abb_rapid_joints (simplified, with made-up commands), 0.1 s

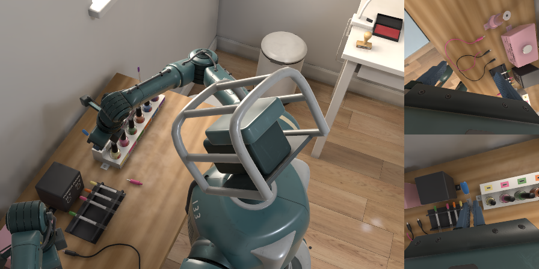R joints 80 43 -77 111 65 -90 67, 499 -162 150, 37 -1 -93, -3 -100 0, 9. L joints 111 57 -93 116 -73 98 -74, 389 227 244, -1 -1 -100, 71 -70 0, 110. Torso joints 366. Base. Camera -20 518 1234, 19 -60 -78, -94 -35 5
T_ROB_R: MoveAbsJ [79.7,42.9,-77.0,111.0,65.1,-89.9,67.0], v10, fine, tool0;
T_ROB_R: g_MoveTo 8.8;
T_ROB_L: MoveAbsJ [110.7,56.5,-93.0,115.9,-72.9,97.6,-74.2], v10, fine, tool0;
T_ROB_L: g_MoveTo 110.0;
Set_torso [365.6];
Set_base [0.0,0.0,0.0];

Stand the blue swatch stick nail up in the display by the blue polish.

T_ROB_R: MoveAbsJ [76.4,56.7,-76.3,121.2,52.7,-81.0,66.2], v600, fine, tool0;
T_ROB_R: g_MoveTo 6.1;
Set_base [-0.1,0.0,0.0];
